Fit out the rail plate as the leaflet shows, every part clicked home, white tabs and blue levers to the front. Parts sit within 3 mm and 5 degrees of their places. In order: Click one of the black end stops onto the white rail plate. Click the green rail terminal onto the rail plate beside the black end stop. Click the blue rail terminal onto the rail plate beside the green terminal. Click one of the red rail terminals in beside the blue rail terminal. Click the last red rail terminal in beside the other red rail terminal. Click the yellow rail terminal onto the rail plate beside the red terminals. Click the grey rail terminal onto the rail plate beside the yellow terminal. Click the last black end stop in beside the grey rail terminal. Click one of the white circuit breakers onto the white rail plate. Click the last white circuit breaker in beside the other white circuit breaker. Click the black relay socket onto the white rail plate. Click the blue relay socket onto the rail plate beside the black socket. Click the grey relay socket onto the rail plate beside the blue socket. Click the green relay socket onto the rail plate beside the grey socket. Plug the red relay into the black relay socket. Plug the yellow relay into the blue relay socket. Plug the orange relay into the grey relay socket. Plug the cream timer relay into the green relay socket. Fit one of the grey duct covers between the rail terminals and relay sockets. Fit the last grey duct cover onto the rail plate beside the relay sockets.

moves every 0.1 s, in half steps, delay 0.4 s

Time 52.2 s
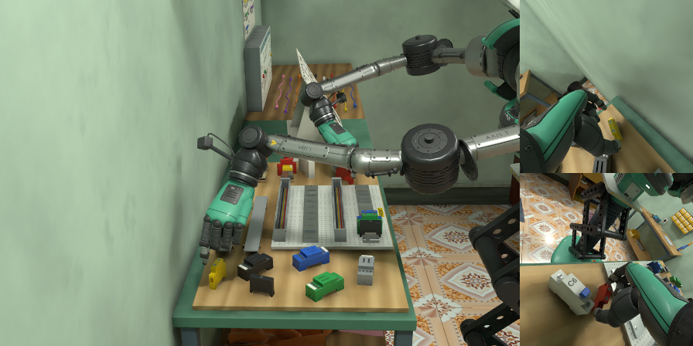C522 R552653629500600499566500425031t515515624i514578625m507544570r490540562l479539556e610586669 L474645512481598508537500593043t515493624i515413626m506457575r490460566l478461560e571595497

R505482428498572500500
R505494416498580500500e540492521
R506500409498586500500m500501498r499501499l500501499e536488518
R506500408498588500500
R507500413498582502500
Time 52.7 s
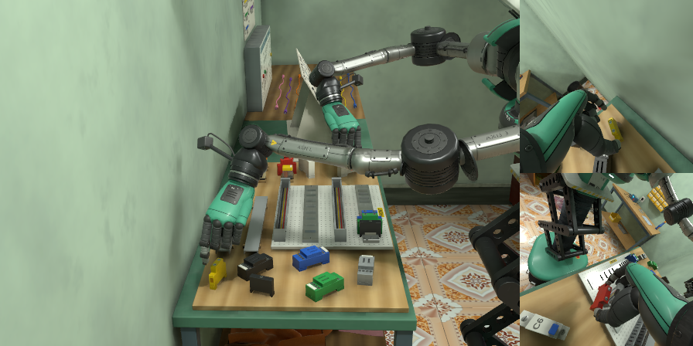C522 R553639619499600500538500407031t515515624i515578625m507544566r490540558l479540553e616581673 L474645512481598508537500593043t515493624i515413626m506457575r490460566l478461560e571595497

R506498422498574502500r500501499l500501499
R505498428496568503500
R505500428498566502500
R505500428498566502500e450520472
R505500424500572502500e431534458
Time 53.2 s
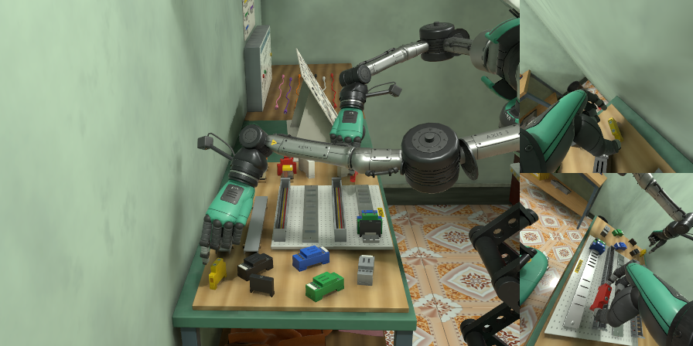C522 R554638597500600501466501406031t515515624i515578625m507545563r490542557l478541552e622578676 L474645512481598508537500593043t515493624i515413626m506457575r490460566l478461560e571595497

R503500418498580500500
R503496416498580502500
R504498422498572502500
R503498436500560502500
R503498451502548502500
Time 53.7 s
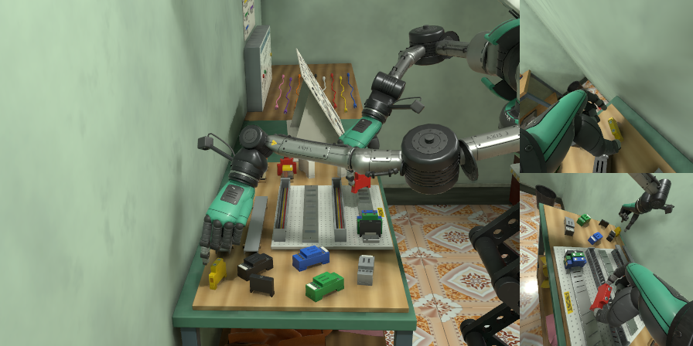C522 R556638579500600500418500442031t515515624i515578625m507545563r490542556l478542551e611581670 L474645512481598508537500593043t515493624i515413626m506457575r490460566l478461560e571595497

R504500465502534502500e458498435
R502500479500520500500e476490458
R500500490500510500500e488488478
hold
R502500498502502500500
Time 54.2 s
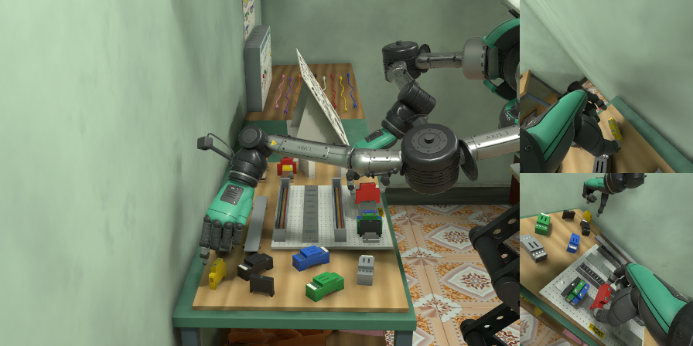C522 R556638561499600499400499497031t515515624i515578625m507545563r490542556l478542551e590586648 L474645511481598508537500593043t515493624i515413626m506457575r490460566l478461560e571595497

hold
hold
hold
hold
hold
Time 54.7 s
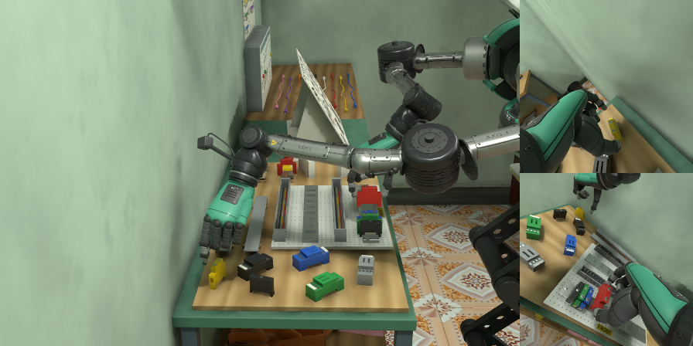C522 R557638558499600500400499508031t515515624i515578625m507545563r490542556l478542551e587584642 L474645512481598508537500593043t515493624i515413626m506457575r490460566l478461560e571595497

hold
R500506500498500498500
R500516500496500499500
R500522502
R500524500
R500526498
R502528498
R502528498
